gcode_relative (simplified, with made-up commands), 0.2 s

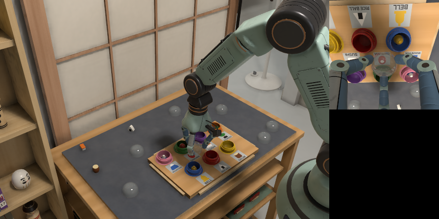R 101 -399 90, 0 -1 -100, 86 -51 1, 44, tips 0 -31 146, 27 15 146, -25 14 146. Base. Camera 727 209 861, -51 -63 -58, -78 63 0

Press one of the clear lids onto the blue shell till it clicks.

G91 G1 X21.7 Y23.0 Z-2.9 A0.2 B0.0 C1.0 S29.4
